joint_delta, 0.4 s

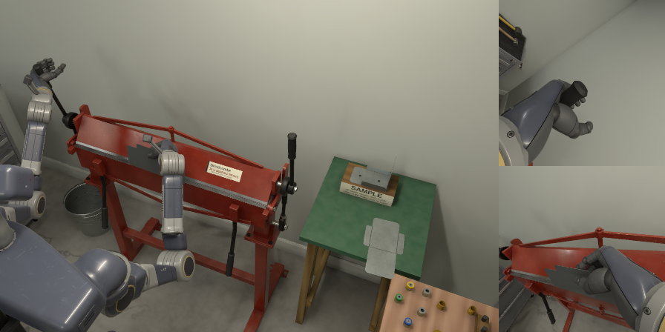R joints 5 51 -23 82 41 -71 45, 614 29 914, 3 76 -65, 100 0 4, 0, tips 17 41 124, 26 52 125, 4 50 125, -12 49 121, -28 48 109. L joints 25 59 -9 74 -21 -40 117, 715 461 1115, 99 -7 13, -7 -100 -1, 43, tips 14 -17 125, 21 -74 125, 4 -74 125, -12 -75 121, -28 -77 109. Torso joints 408. Base. Camera -291 -723 1945, 66 28 -69, 39 -92 0

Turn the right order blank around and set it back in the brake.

R509475492558490475527500t501529486i493483491m501492496r500498499l502499499 L463617495281479532530494t501494500m500500500r500500501l501499500
